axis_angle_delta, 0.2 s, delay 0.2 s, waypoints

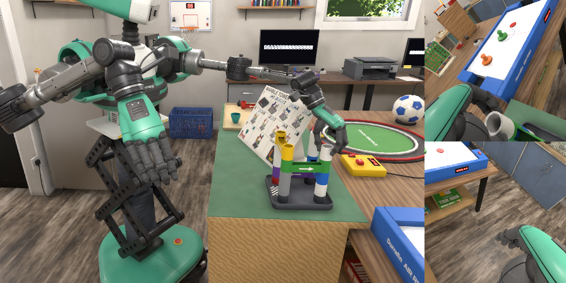R 560 -349 1074, -8 33 -94, 85 -47 -24, 96, tips 15 -12 123, 21 106 124, 4 106 125, -13 107 122, -28 104 102. L 742 161 962, 1 -2 -100, -100 2 -1, 27, tips 15 -25 124, 24 -67 126, 5 -67 125, -10 -43 55, -22 -42 51. Base. Camera 976 -720 1338, -57 73 -38, 79 61 0

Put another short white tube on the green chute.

right position: 0.0 0.0 0.0; rotation: 0.03 -0.28 0.96 0.7
left rotation: 0.55 0.84 -0.05 0.1; gripper: 3.1; thumb: 0.0 0.2 0.0; index: 0.0 -0.3 0.0; middle: 0.0 -0.2 0.0; ring: 0.0 0.0 0.0; little: 0.1 0.1 0.1
base: 0.1 0.0 0.0
